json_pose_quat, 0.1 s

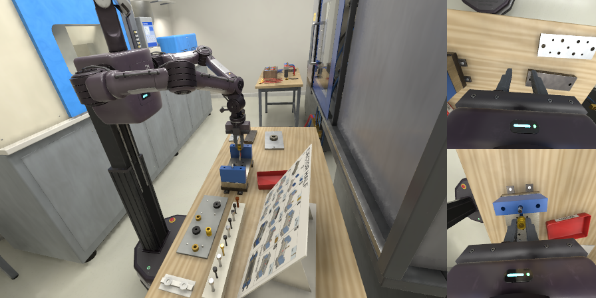R 505 61 132, 0 0 -100, 100 -6 0, 17. L 470 303 89, 0 0 -100, 6 100 0, 40. Base. Camera 644 -829 624, -21 85 -49, 98 18 -10
{"right": {"position": [0.505, 0.061, 0.132], "rotation": [0.001, -0.728, -0.685, -0.001], "gripper": 0.017}, "left": {"position": [0.470, 0.303, 0.089], "rotation": [0.001, -0.029, -1.000, -0.001], "gripper": 0.040}, "base": [0.000, 0.000, 0.000]}

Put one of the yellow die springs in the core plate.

{"right": {"position": [0.505, 0.061, 0.114], "gripper": 0.000}}
